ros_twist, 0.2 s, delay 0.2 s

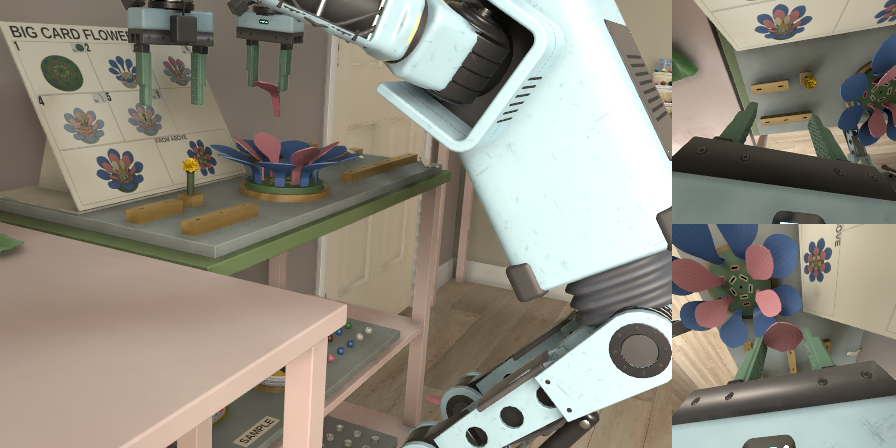R 513 -4 1002, 6 -7 -100, 99 9 6, 50. L 485 292 991, -1 0 -100, -36 -93 0, 71. Base. Camera -219 1121 1085, 44 -86 -25, -88 -47 5

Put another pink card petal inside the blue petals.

right_twist: {linear: {x: -0.118, y: 0.172, z: -0.041}, angular: {x: 0.46, y: 0.06, z: -0.09}}
right_gripper: {position: 0.048}
left_twist: {linear: {x: 0.000, y: 0.000, z: 0.000}, angular: {x: 0.00, y: 0.00, z: 0.00}}
left_gripper: {position: 0.071}
cmd_vel: {linear: {x: 0.000, y: 0.000}, angular: {z: 0.00}}
